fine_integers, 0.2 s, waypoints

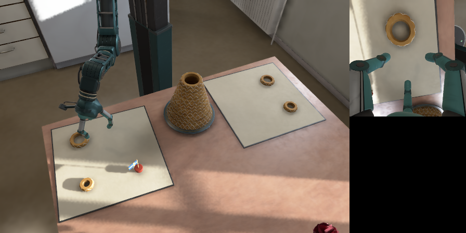R 448 334 71, 0 0 -100, -94 -34 0, 88, tips 0 -52 152, 45 26 152, -45 26 153. Base. Camera 673 1031 948, -43 -46 -78, -73 69 0
44801,33361,7135,-25672,18079,-3,8795,0,-5213,15238,4538,2620,15222,-4529,2615,15251,0,0,0

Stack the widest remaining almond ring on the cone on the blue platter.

45522,32969,7325,-25514,18303,-4,9103,0,-5412,15238,4637,2720,15222,-4627,2714,15251,-2,0,-2
